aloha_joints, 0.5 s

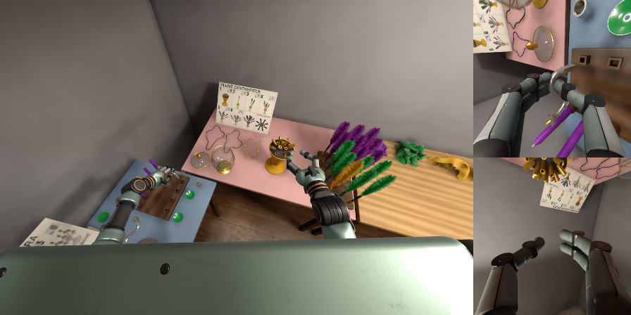R joints -36 12 136 0 -24 -90, 451 -243 1176, 97 8 -25, -12 98 -17, 23, tips 0 -20 145, 12 20 147, -12 20 147. L joints -5 24 78 58 -36 -50, 521 347 910, 66 -26 -70, -64 30 -71, 3, tips 0 11 145, 12 -8 146, -12 -9 146. Torso joints 935. Base. Camera 121 -1 1683, 54 -1 -84, -2 -100 0
[-0.092, 0.420, 1.357, 1.008, -0.630, -0.868, 0.02, 0.000, 0.011, 0.145, 0.012, -0.008, 0.146, -0.012, -0.009, 0.146, -0.625, 0.206, 2.374, 0.004, -0.422, -1.577, 0.18, 0.000, -0.020, 0.145, 0.012, 0.020, 0.147, -0.012, 0.020, 0.147, 0.935, 0.000, 0.000, 0.000]

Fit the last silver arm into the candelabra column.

[-0.118, 0.782, 1.547, 1.411, -0.796, -1.080, 0.00, 0.000, -0.010, 0.133, 0.012, 0.008, 0.138, -0.012, 0.009, 0.138, -0.625, 0.210, 2.373, 0.001, -0.422, -1.569, 0.19, 0.000, -0.021, 0.145, 0.012, 0.020, 0.147, -0.012, 0.020, 0.147, 0.935, 0.000, 0.000, 0.000]
